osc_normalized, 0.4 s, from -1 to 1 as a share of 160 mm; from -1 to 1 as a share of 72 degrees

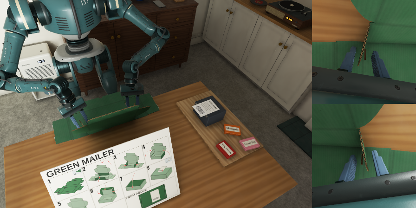R 515 -129 880, 43 18 -88, 24 -97 -8, 36. L 520 123 876, 44 -17 -88, -23 -97 7, 36. Base. Camera 1191 -118 1688, -59 33 -74, 45 89 4

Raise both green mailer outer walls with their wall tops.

[-0.293, -0.145, 0.293, 0.124, -0.006, -0.040, 0.35, -0.273, 0.170, 0.290, -0.127, -0.007, 0.028, 0.35, 0.000, 0.000, 0.000]
